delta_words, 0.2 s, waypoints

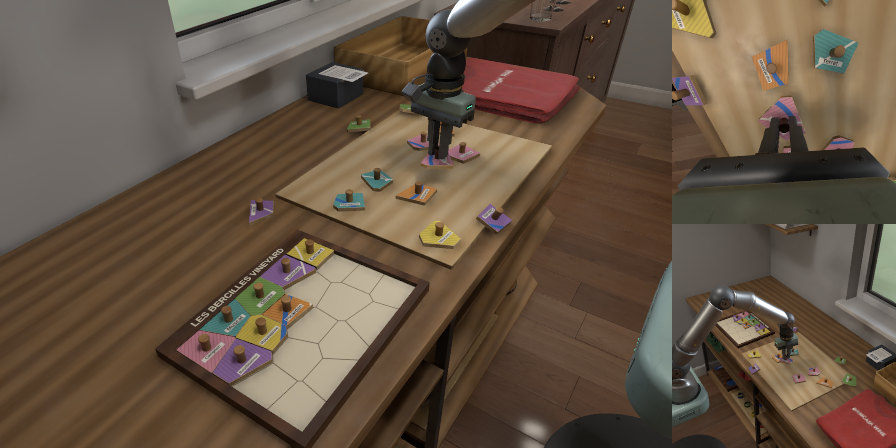R 181 479 878, 0 100 0, -71 0 71, 13. Camera 555, -3 60 80, 100 4 0

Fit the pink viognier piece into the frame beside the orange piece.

R left 33 up 4 near 42 cw 3 close 13
